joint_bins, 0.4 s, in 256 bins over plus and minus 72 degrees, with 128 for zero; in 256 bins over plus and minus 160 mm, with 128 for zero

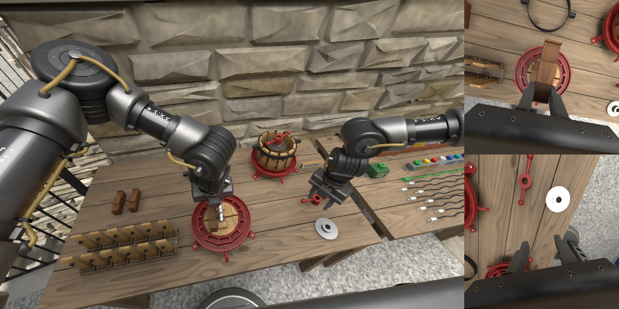R joints 101 53 -124 125 -65 -8 -145, 400 -350 211, 0 1 -100, -83 -56 0, 50. L joints 104 -5 -113 117 -70 -10 34, 425 16 258, 26 2 -97, 6 -100 0, 27. Torso joints 880. Base. Camera 129 -9 776, 68 -8 -73, -12 -99 0

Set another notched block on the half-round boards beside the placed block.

128 127 128 128 128 128 129 115 118 112 123 115 130 123 132 35 128 128 128 128
